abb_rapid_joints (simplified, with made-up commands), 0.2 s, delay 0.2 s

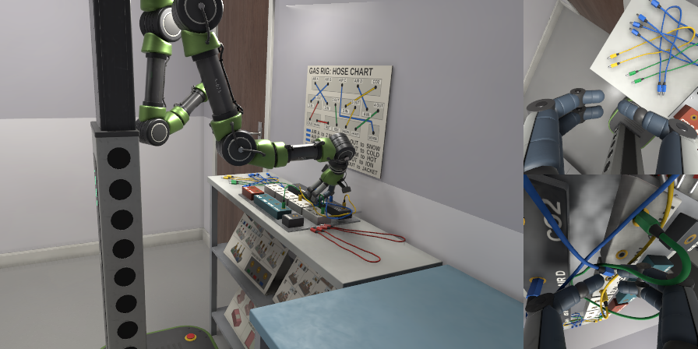R joints 6 11 83 33 -79 161, 519 -166 903, -35 35 -87, -90 -38 21, 16, tips 0 -17 130, 12 16 131, -12 16 130. L joints 25 -15 141 27 -109 101, 355 337 1060, 10 33 -94, 49 -84 -24, 17, tips 0 17 129, 12 -16 131, -12 -16 131. Torso joints 744. Base. Camera -230 -1314 1334, 41 88 -24, 91 -42 3
T_ROB_R: MoveAbsJ [6.2,11.4,82.7,33.4,-78.7,161.2], v10, fine, tool0;
T_ROB_R: g_MoveTo 15.6;
T_ROB_R: Set_thumb [0.0,-16.9,129.8];
T_ROB_R: Set_index [11.5,16.2,130.9];
T_ROB_R: Set_middle [-11.5,15.5,130.1];
T_ROB_L: MoveAbsJ [25.1,-14.7,141.2,26.7,-109.5,101.0], v10, fine, tool0;
T_ROB_L: g_MoveTo 16.6;
T_ROB_L: Set_thumb [0.0,17.4,129.4];
T_ROB_L: Set_index [11.5,-16.3,130.7];
T_ROB_L: Set_middle [-11.5,-16.2,130.8];
Set_torso [744.4];
Set_base [0.0,0.0,0.0];

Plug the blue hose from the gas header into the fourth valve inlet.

T_ROB_R: MoveAbsJ [5.3,10.7,82.8,31.9,-76.6,160.2], v30, fine, tool0;
T_ROB_R: Set_thumb [0.0,-16.7,129.8];
T_ROB_R: Set_index [11.5,16.4,130.9];
T_ROB_R: Set_middle [-11.5,15.3,130.3];
T_ROB_L: MoveAbsJ [25.0,-14.6,141.1,26.7,-109.5,101.0], v10, fine, tool0;
T_ROB_L: g_MoveTo 16.7;
T_ROB_L: Set_thumb [0.0,17.6,129.5];
T_ROB_L: Set_index [11.5,-16.6,130.9];
T_ROB_L: Set_middle [-11.5,-16.5,130.9];
Set_base [0.0,0.1,0.0];
